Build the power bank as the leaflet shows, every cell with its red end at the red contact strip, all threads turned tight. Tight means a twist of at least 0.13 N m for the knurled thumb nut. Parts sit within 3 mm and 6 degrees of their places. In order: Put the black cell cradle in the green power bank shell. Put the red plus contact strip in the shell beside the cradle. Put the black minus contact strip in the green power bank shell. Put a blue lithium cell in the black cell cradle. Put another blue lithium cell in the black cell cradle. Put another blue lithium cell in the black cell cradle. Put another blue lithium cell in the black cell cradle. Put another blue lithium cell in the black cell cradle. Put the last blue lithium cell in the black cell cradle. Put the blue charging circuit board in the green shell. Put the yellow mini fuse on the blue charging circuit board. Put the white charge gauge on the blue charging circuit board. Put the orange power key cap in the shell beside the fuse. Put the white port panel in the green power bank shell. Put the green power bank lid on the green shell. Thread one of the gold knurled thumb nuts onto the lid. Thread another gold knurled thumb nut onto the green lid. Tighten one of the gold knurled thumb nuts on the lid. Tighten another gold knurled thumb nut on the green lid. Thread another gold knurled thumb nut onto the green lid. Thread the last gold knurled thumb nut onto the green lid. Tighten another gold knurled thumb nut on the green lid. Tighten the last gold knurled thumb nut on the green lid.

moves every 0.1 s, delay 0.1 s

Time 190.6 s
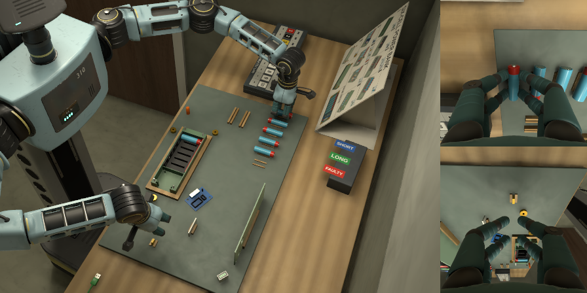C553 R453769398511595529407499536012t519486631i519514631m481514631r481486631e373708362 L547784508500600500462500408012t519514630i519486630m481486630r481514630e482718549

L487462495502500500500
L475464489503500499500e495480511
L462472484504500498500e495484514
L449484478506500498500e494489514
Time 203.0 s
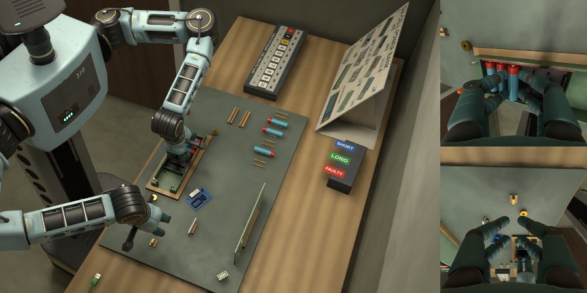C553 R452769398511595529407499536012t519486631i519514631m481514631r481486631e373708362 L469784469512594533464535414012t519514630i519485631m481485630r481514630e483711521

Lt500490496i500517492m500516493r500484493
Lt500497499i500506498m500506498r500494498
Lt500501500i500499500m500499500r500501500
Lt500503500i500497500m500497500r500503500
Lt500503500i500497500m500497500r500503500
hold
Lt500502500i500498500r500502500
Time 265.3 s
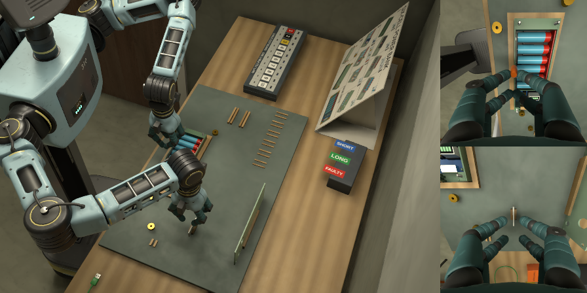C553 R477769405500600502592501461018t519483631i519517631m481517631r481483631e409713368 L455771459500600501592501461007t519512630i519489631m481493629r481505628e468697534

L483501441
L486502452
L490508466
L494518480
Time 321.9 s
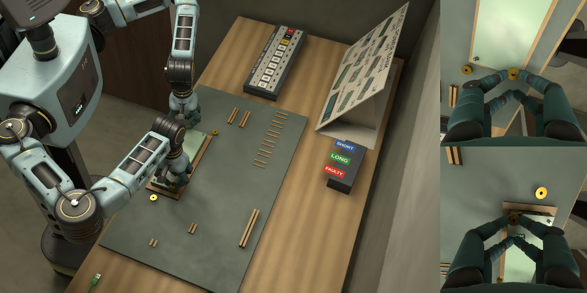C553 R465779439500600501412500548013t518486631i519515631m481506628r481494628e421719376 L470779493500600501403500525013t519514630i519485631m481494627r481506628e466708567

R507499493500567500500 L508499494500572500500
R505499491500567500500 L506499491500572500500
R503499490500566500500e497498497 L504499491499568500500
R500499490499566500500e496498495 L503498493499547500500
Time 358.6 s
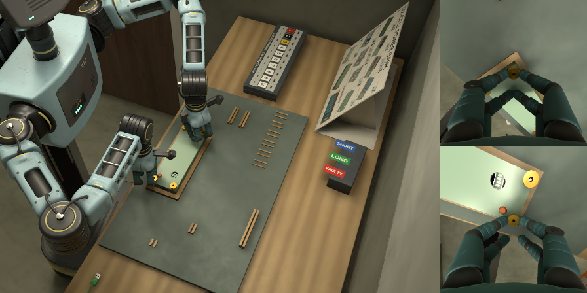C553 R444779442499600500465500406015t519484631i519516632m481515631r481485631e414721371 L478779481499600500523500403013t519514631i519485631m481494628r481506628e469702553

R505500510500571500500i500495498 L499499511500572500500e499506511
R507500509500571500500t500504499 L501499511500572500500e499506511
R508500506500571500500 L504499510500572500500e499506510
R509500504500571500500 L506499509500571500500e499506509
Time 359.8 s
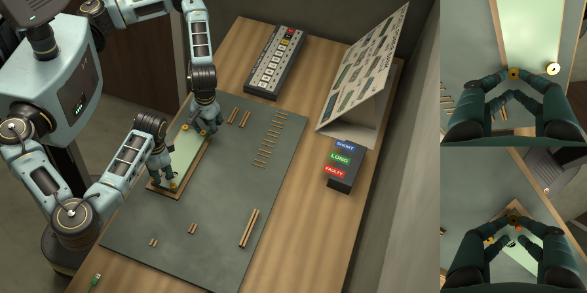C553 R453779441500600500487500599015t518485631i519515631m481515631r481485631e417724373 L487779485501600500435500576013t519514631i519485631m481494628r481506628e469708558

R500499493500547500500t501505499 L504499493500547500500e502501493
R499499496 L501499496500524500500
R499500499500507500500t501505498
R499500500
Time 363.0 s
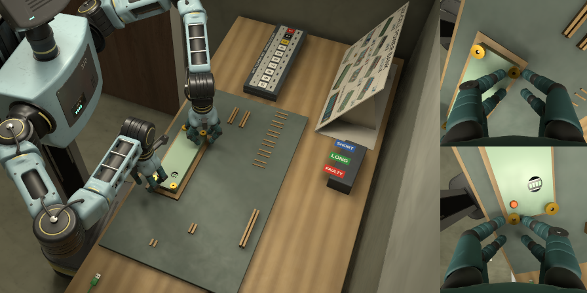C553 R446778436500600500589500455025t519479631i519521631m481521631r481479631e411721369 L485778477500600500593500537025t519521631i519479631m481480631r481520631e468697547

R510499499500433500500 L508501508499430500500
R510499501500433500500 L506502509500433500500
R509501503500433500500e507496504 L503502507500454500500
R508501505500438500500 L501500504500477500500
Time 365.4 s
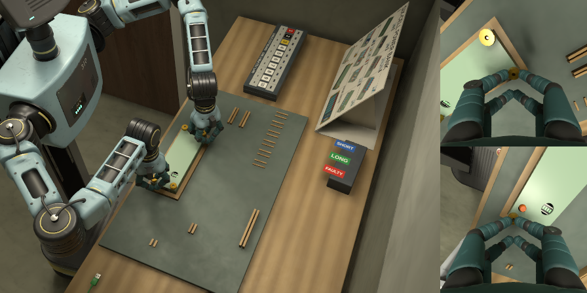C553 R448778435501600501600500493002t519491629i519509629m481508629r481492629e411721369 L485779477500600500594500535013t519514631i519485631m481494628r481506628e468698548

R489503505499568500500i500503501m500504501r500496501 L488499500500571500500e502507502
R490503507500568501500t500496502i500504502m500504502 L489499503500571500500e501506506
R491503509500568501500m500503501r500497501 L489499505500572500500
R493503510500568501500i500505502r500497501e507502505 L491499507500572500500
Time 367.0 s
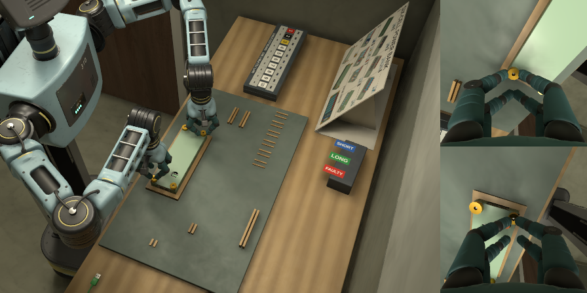C553 R450778445500600500404500529004t518490629i519510629m481513630r481487630e419724375 L483779487500600501400500508013t519514631i519485631m481494628r481506628e468707559

R508504494500568500500m500501501e498501498 L510499495500572500500
R507504492500568500500 L508499493500572500500
R505504491501568500500r500499500 L507499491500568500500e502501493
R503504490501568499500 L504499493500547500500
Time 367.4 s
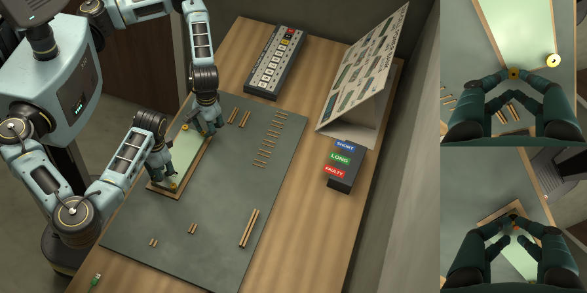C553 R453778442499600500468500595004t518489629i519510629m481514631r481487631e418724374 L487779484501600501451500587013t519514631i519485631m481494628r481506628e469709557

R501504490500565499500 L501499496500523500500
R500504492500545499500
R499504496500523500500
hold
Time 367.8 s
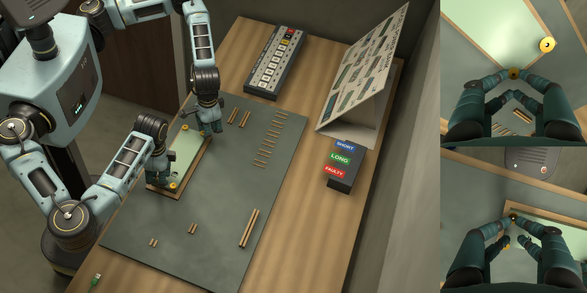C553 R453778440500600500517500598004t518489629i519510629m481514631r481486631e416724373 L487779484501600501461500592013t519514631i519485631m481494628r481506628e469708556

L499499500500500500500
hold
Lt500491497i500515493m500506497r500494497
R499504500500497499500t500495502i500506502m500502500r500498500 L499499500500497500500t500497499i500505498m500502499r500498499
R499503501500493499500t500492502i500509502m500504500r500496500 L499499501499493501500t500501500i500499500m500499500r500501500
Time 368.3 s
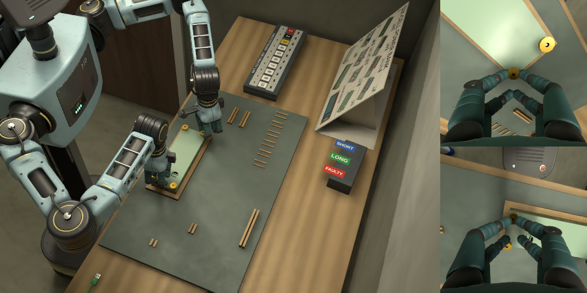C553 R453778439499600500517500599004t518489629i519510629m481514631r481486631e416724373 L487779484501600501460500592014t519515631i519485631m481494628r481506628e469708556

R499503502500484499500t500490502i500511502m500506500r500494500 L498499502499483501500t500503500i500497500m500497500r500503500
R499502504500473499500t500490502i500511502 L497498504500472500500t500505500i500495500m500495500r500505500
R498499507500458500500t500494501i500508501 L494498506500456500500t500505500i500495500m500491502r500509502
R496497510500445500500t500498500i500503500 L492498507500442500500t500504500i500497500m500490503r500509503
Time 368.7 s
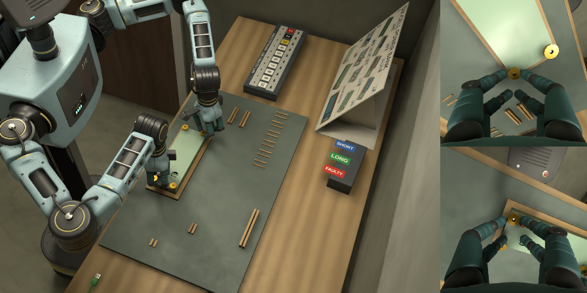C553 R453778441500600500487500599025t518479631i519520631m481520631r481480631e417725373 L487779485500600500434500575023t519520631i519481631m481489628r481511628e469708558

R495497511500437500500e507495505 L490498507500433500500t500501500r500508503e498495504
R493499510500434499500t500501500i500499500e505495504 L489499505500430500500m500494502r500506502e498493503
R492499507500433499500 L488500502500429500500t500499500e498492502
R490500505500433500500 L488500499500429499500m500498500
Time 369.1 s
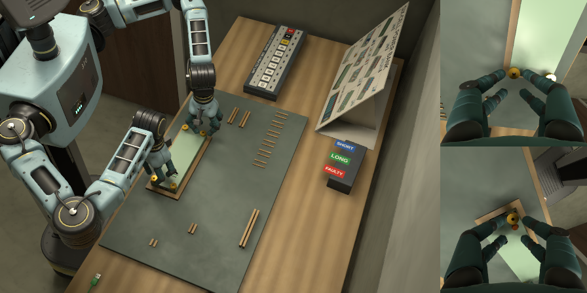C553 R451778444500600500419500559025t518479631i519521631m481520631r481480631e419723375 L483778487500600500400500500025t519521631i519479631m481481631r481519631e468706560

R489500503500433500500 L488500497500429499500
R488500502500434500500 L489499495500429500500
R489500500500434500500 L491499493500429500500
R489499498500434500500 L493499491500429500500e501493489
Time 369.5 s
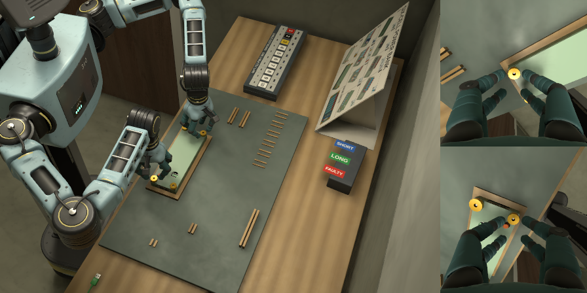C553 R447778445500600500402500480025t518479631i519521631m481520631r481480631e418723374 L480778485500600500437500422025t519521631i519479631m481480631r481520631e468704558

R490499495500433500500e493496494 L495500490500429500500e501492487
R491500493500433500500e492494493 L497500489500430500500
R493500492500433500500 L500500489500430499500
R494500491500434500500 L502500489500429499500
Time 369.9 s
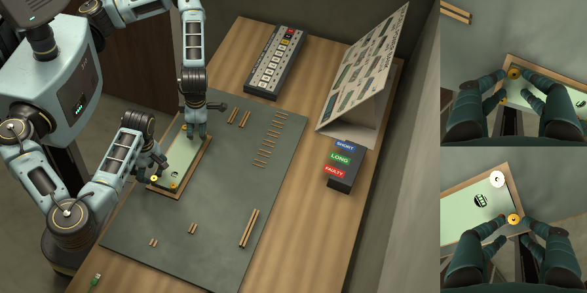C553 R444778442500600500458500409025t518480631i519521631m481520631r481480631e416722372 L479779480500600500530500405025t519521631i519479631m481480631r481520631e468702554

R496499490500434500500 L505499491500429499500
R498500490500434500500 L506499492500429500500e501494488
R501500490500433500500 L508499494499429500500e500492490
R503500490500433500500 L509500496500429499500
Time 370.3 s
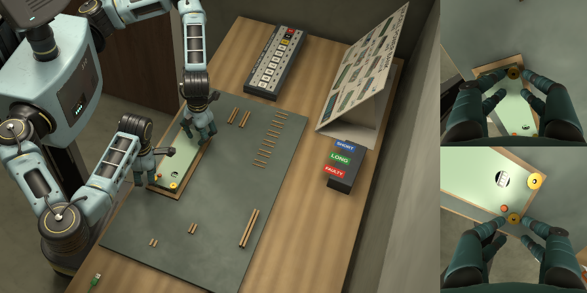C553 R444778439500600500528500404025t518480631i519521631m481520631r481480631e412721370 L481778478500600500588500453025t519521631i519479631m481480631r481520631e469700549

R505499491500433500500 L510500499500429499500
R507499493500433500500 L510499501500430499500
R508499495500433500500 L510499504500430499500
R509500497500434500500 L509500506500429500500e497492498
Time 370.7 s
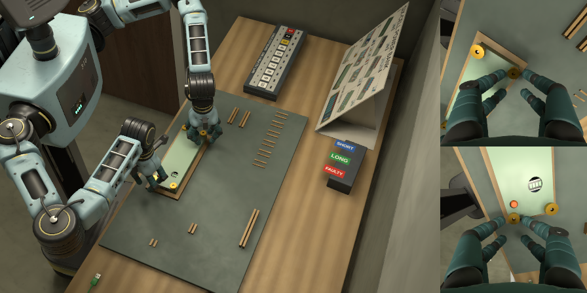C553 R446778436500600500590500457025t518480631i519521631m481520631r481480631e411721369 L485778478500600500592500538025t519521631i519479631m481480631r481520631e468697548

R510500499500434499500e504497503 L508501508499429500500
R510500501500434499500 L506502509500433499500
R509500503500433500500 L504502507500454499500
R508501505500437500500 L501501504500477500500
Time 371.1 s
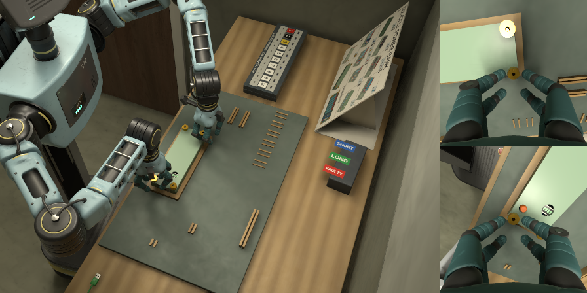C553 R450778436500600500589500546025t518480631i519521631m481520631r481480631e412721370 L488779480500600500534500594025t519521631i519479631m481480631r481520631e467694548

R505501504500456500500
R502500503
hold
R499499501500499500500
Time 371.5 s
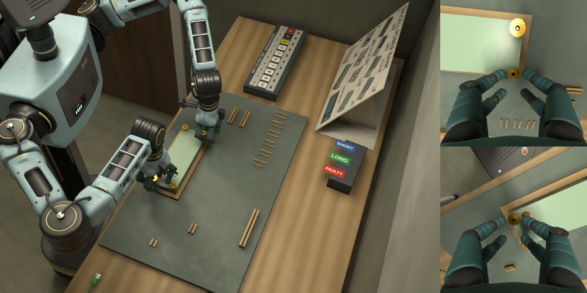C553 R451778437500600500572500569025t518480631i519521631m481520631r481480631e414721371 L488779480500600500532500595025t519521631i519479631m481480631r481520631e467694548

hold
hold
R500500500500500499500t500506500i500495500m500495500r500505500 L499499500500501500500t500495500i500506500m500504500r500495500
hold
R500500500500501499500i500495500 L499499499500502499500t500495500i500506500m500504500r500494500
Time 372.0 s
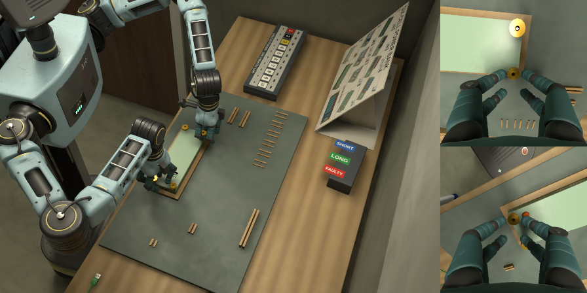C553 R452778437500600500572500569018t518484632i519518631m481517631r481483631e413721370 L488779480500600500532500595018t519517631i519483632m481482631r481517631e467694548

R499500500t500504499i500495499m500495499r500505499 Lt500495500i500505500m500504501r500495500
R499500500500502500500t500501499i500499500m500499500r500501500 L499500500500502499500t500499500i500501499m500504500
R499500500500503500500i500499500 L499500500500503500500t500495498i500508497m500505498r500494498
R499500500500509500500 L498500499500509500500t500491496i500515494m500511495r500489495
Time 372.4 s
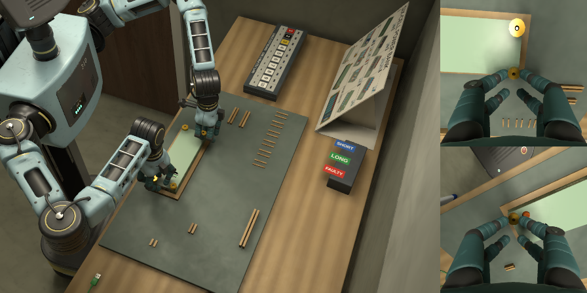C553 R452778437500600500573500568015t518484631i519516631m481514631r481486631e413721370 L488779480501600500535499594015t519516632i519484632m481487631r481512631e467694548

R497501499500518500500 L497500498500518500500t500488495i500519492m500514493r500485493
R494501498500536500500i500498500 L495499495500536500500r500488494
R491501497499553500500t501502500e496498497 L494499494500552501500t500487495i500520491m500509496r500491495
R489500498499563500500 L492499494500562501500
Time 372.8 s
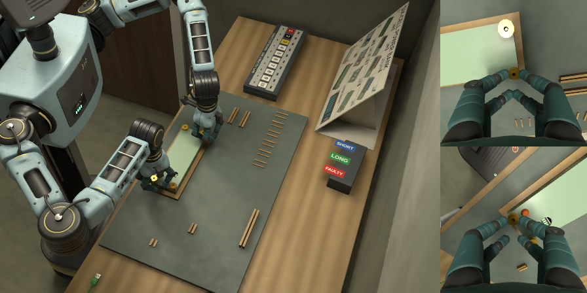C553 R450779436500600500594500535016t518484631i519516631m481515631r481485631e412721370 L487779478500600500568500574013t519515631i519486631m481493628r481505628e468696547

R488500500500567500500t501503500 L490499495500565500500
R489500502500568500500 L489499497499566500500
R489500504500568500500t500503499i500497499 L489500499500567500500e502506503
R491500506500568500500 L489499502500567500500e501505504
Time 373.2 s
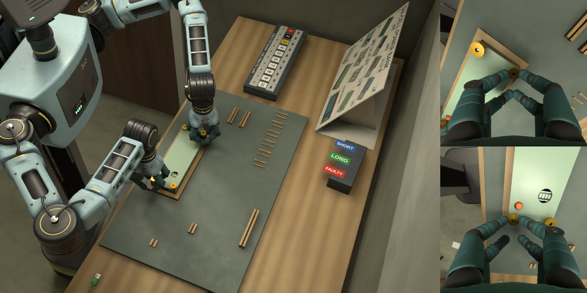C553 R446779436500600500589500454016t519484632i519516632m481515631r481485631e411721369 L483779477500600500600500501013t519515631i519486631m481493628r481505628e469699548

R492500508500568500500 L489499504500566500500e501505504
R494500510500568500500t500503499 L490499506500566501500e501507507
R495500511500568500500i500496499 L492499507500566501500e501507507
R498500511500568500500t500504499 L493499509500567500500e500506509
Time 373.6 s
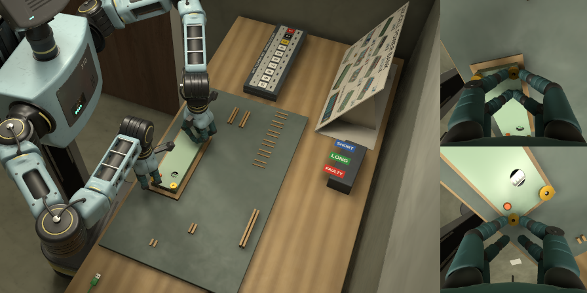C553 R444779440500600500514500401015t519484631i519516632m481515631r481485631e412722370 L479779479499600500560500420013t519514631i519485631m481493628r481505628e469701551

R500500511500568500500 L495499510500567500500e500506509
R502500511500568500500 L497499511500567500500e499504511
R504500510500568500500 L499499511500566500500
R506500509500568500500t500504498i500495498 L501499510500566500500
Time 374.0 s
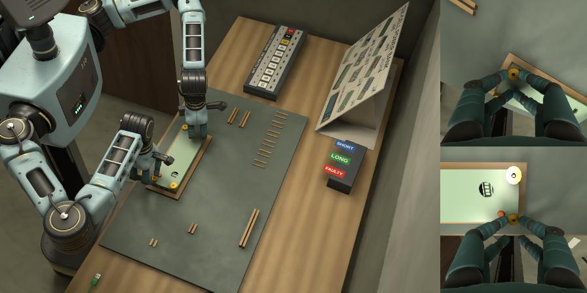C553 R445779443500600500444500417015t519485631i519516632m481515631r481485631e416723372 L478779482500600500492500400013t519514631i519485631m481493628r481505628e468703555

R508500507500568500500 L504499510500566500500
R509500505500568500500e507501506 L506499509500567500500
R510500503500568500500i500494498e506500505 L507499507500567500500
R510500500500567500500e504500504 L509499505500567500500
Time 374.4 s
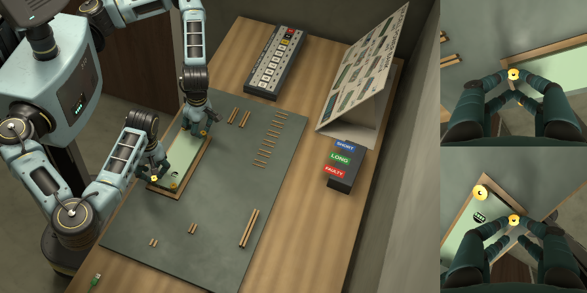C553 R448779445500600500401500488015t519485631i519516631m481515631r481485631e418724374 L480779486500600500421500439013t519514631i519485631m481493628r481505628e468705558

R510500498500567500500 L509499503500566500500
R509500496500568499500t500503499 L510499501500566500500
R508500494500568499500i500493498 L510499499500566500500e501503499
R506499492500568500500 L510499496500567500500e502502494
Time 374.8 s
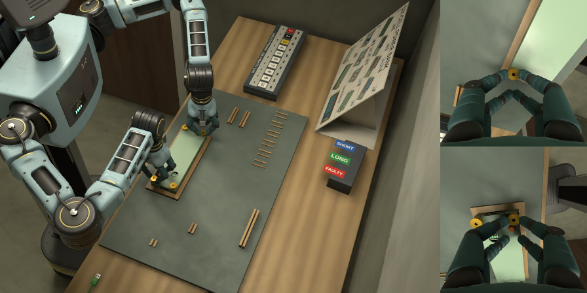C553 R452779444500600500425500566015t519485631i519516631m481515631r481485631e418725375 L484779487500600501401500517013t519514631i519485631m481493628r481505628e468707559

R505499491500568500500t500504500 L509499494500567500500e502502494
R503500490500568500500i500493498 L507499492500567500500e503505492
R501500490500564500500 L506499492500562500500e503505491
R499500493500544500500 L503499494500543500500e502503494
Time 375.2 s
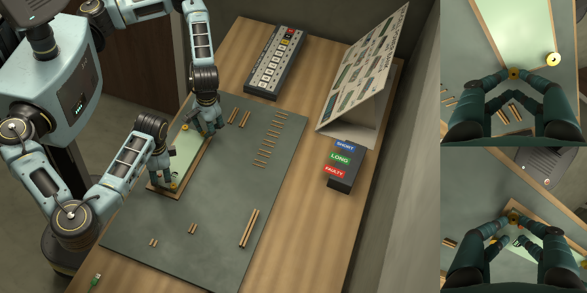C553 R453779440500600500498500600015t519484632i519515631m481515631r481485631e416725373 L487779484500600501445500583013t519514631i519485631m481493628r481505628e469708557

R499500497500522500500 L501499496500522500500
Rt500505498
hold
R499500500 L499499500
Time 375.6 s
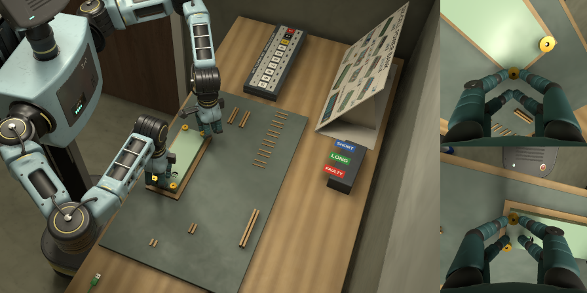C553 R453779439500600500518500598014t519484632i519515631m481515631r481485631e416725373 L487779484501600501462500593013t519515631i519486631m481493628r481505628e469709556

Rt500499498i500499498m500506500r500494500 L499499500499499500500t500491497i500515494m500507497r500493497
R499500501500497500500t500498498i500500498 L499499500499497500500t500497499i500505498m500502499r500498499
R499500501500493500500t500497499i500501498 L498499501500493500500t500501500i500499500m500499500r500501500
R499499503500484500500i500501499 L498499502500484500500t500503500i500497500m500497500r500503500
R499498504500473500500t500498501i500502500 L496498504500473500500t500504500i500495500m500495500r500505500
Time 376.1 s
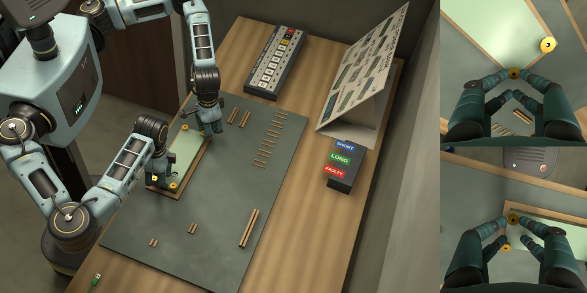C553 R453779440500600500509500600019t519482630i519517630m481520631r481480631e416726373 L487779484501600500455500589017t519517631i519484632m481491628r481507628e469709557

R498497507500457500500t500498501i500503501 L494498506500458500500t500505500i500494500m500492502r500510502
R497497509500443500500i500504501 L493498507500445500500i500496499m500491502r500511502e498496505
R495497510500435500500i500503501 L491498506500437500500t500501499m500493502r500509502e498495504
R493498509500433499500 L490498505499434500500t500499500m500495502e498494503
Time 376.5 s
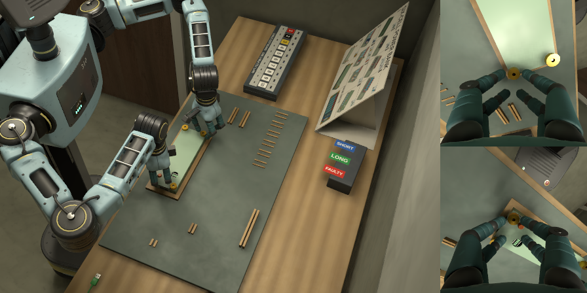C553 R453778442500600500458500591023t519480631i519519630m481521631r481479631e418725374 L486779486500600500417500555026t519522631i519479631m481484630r481516630e469707559

R491499508500433499500 L488499503500433500500m500497501r500503501e498493503
R490500506500432500500 L488500501500433500500i500501500r500502501
R489500503500432500500 L489500498500433500500
R489500501500432500500e498496498 L490500496500433500500m500499500
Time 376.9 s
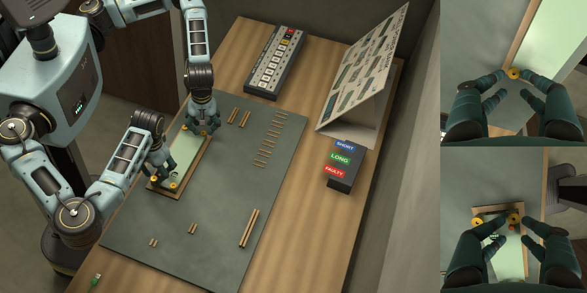C553 R450778445500600500404500529024t519480631i519520631m481521631r481479631e419724375 L482779486500600500403500476025t519520631i519479631m481480631r481520631e468705559

R489499499500432500500e496496496 L491499494500433499500
R488499497500432500500e495496496 L492499492500433499500
R489500495500432500500e493496494 L493499491500434499500
R491500493500432500500 L495500490499434500500
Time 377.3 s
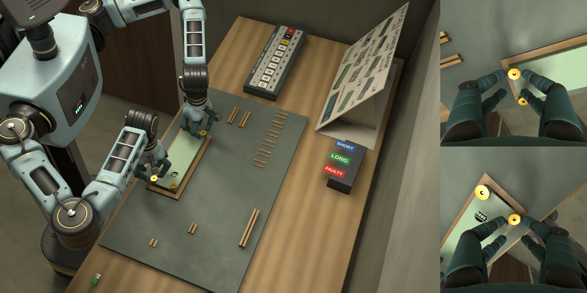C553 R446778444500600500421500438024t519480631i519520631m481521631r481479631e417723373 L479779484500600500462501407024t519520631i519480631m481480631r481520631e468704557

R494499491500432500500 L498499489499433500500e501494487
R495499490500432500500 L501499490500433500500e501493486
R497500490500433500500 L503499490500433500500e501493486
R499500489500433500500 L504500491500433500500e501495487
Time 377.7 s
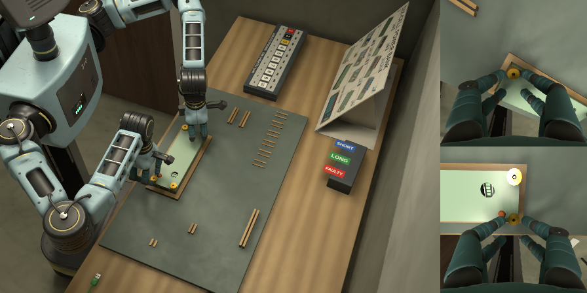C553 R444778441500600500484500401024t519480631i519520631m481521631r481479631e413722370 L479778480500600500533500406024t519520631i519480631m481480631r481520631e469701552

R502500490500432500500 L506501493500434499500e500494489
R504499491500432500500 L507502495500437499500
R506499492500432500500 L505502497500457499500
R507499493500432500500 L502501499500478500500
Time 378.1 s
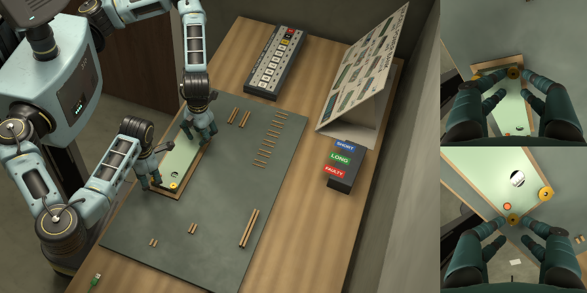C553 R445778437500600500563500422024t519480631i519520631m481521631r481479631e411722369 L481779477500600500591500458024t519520631i519480631m481480631r481520631e469700549

R508501495500432500500
R509501498500436500500
R506501499500455500500
R503500500
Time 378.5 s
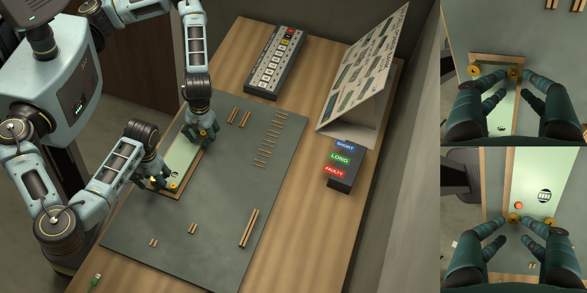C553 R448778435499600500600501497024t519480631i519520631m481521631r481479631e411722369 L482779477500600500595500468024t519520631i519480631m481480631r481520631e469700548

hold
R499500501500499499500
hold
hold
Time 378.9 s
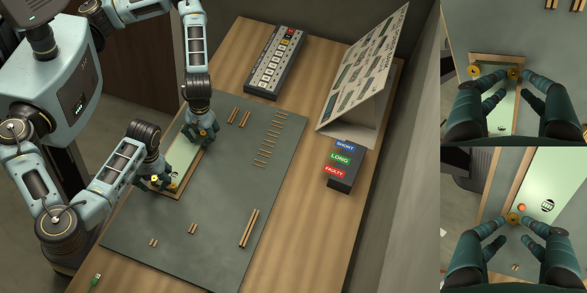C553 R449778435500600500600500504024t519480631i519520631m481521631r481479631e411722369 L482779477500600500595500468024t519520631i519480631m481480631r481520631e469700548

Rt500505500i500496500m500495500r500505500 L499500501499501500500t500494500i500504500m500505500r500495500
R499499501 L498500501
R498499501500501500500i500496500m500495500r500505500 L498500501499502500500t500494499i500504500r500495500
Rm500497499r500502499 Lt500499499i500504500m500505500r500495500
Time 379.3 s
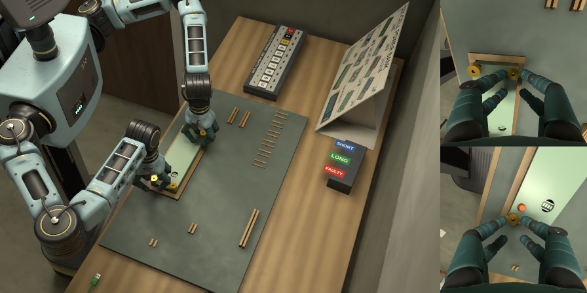C553 R449778435500600500600500503017t519484631i519517631m481517631r481483631e411722369 L481779477500600500595500467017t519516632i519483631m481483631r481516631e469700549

R499499501499502500500t500505498i500493498m500492497r500507497 L498500501500502500500i500504500
R499500501499503500500t500508497i500488495m500488495r500512495 L498499501500503500500t500496499i500503499m500503499r500496499
R498500501500509500500t500506497i500490496m500491496r500509496e501498501 L498499501500509500500t500491497i500509496m500508496r500491496
R496500501500518500500t500504499i500495499m500497500r500503500 L497499502500518500500t500486495i500515493m500514493r500486493
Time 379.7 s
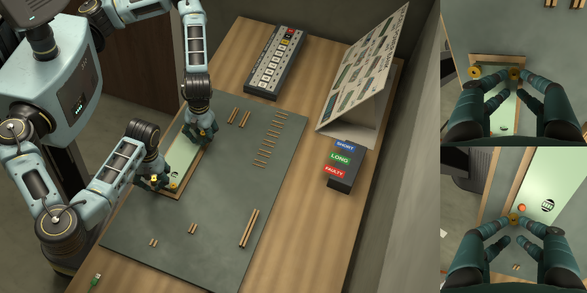C553 R448778435500600500600500500010t519486630i519513629m481508628r481491628e411722369 L481779477500600499593500464015t519516631i519485631m481487630r481512631e469700549

R493501502500535500500 L494500504500535500500i500516493m500513494r500487493
R491502503500550500500t500503500i500497500m500499501r500501501 L492500506500551500500i500517493
R490502504500561500500t500504499i500495499m500497499r500503499 L492499508500561500500r500492496
R491502506500564500500t500502500i500497500m500499500r500501500e502501501 L494499509500564500500e500505508
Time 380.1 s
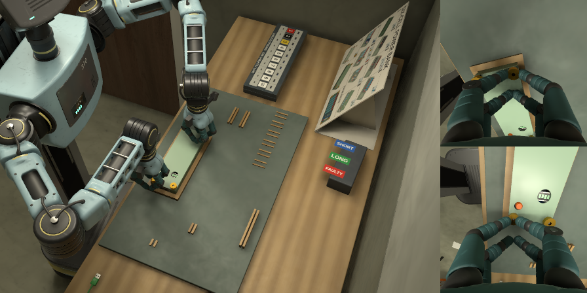C553 R446778436500600500590500456005t518489629i519510629m481507629r481492628e410722369 L479779479500600500567500426013t519514631i519485630m481494627r481505627e469702552

R492502508500565501500i500499500m500501500r500499500e505500503 L496499510500565500500t499488495e499503510
R494503509500565501500t500500501i500501501m500502501r500498501 L498499511500565500500
R495503510500565501500t500499501i500502501m500503501r500497501 L500499511500565500500
R497503511500564501500m500503501r500497501 L502499510500565500500
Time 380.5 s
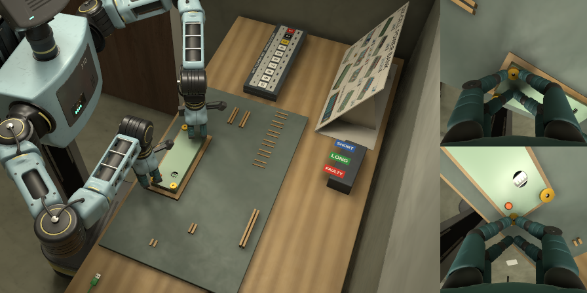C553 R444778439500600501531500405004t518490630i519510629m481508629r481491629e412722370 L478779482500600500493500400013t519514631i519485630m481494627r481505627e468703556

R499503511500564501500t500498501i500503501m500503501r500497501 L504499510500565500500
R501503510500565501500m500503501r500497501 L505499509501565500500e499503507
R503503510500565501500 L507499507500565500500e499501505
R505503509500565501500t500496501i500503502m500503501r500498501 L508499505500565500500
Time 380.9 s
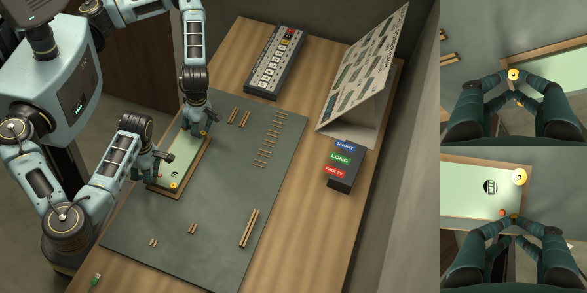C553 R445778443500600500445500416004t518490630i519510629m481511630r481488630e415723372 L480779486500600501417500445013t518514631i519485630m481494627r481505627e468705559

R506503507500565501500 L509499503500565500500
R507503506500565500500e507501505 L510499501500565500500
R508503504500565500500 L510499499500565500500
R509502502501564500500i500504502r500499500 L509499497500565500500
